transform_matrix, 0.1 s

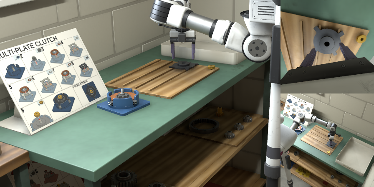R 707 -283 66, 0 0 -100, -91 -40 0, 78. Base. Camera -336 1479 649, 56 -76 -35, -82 -58 -6
matrix: 0.404 -0.915 0.002 0.707 -0.915 -0.404 0.000 -0.283 0.001 -0.002 -1.000 0.066; gripper: 0.078
base: 0.000 0.000 0.000

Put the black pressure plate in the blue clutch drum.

matrix: 0.404 -0.915 0.005 0.708 -0.915 -0.404 -0.004 -0.286 0.005 -0.003 -1.000 0.066
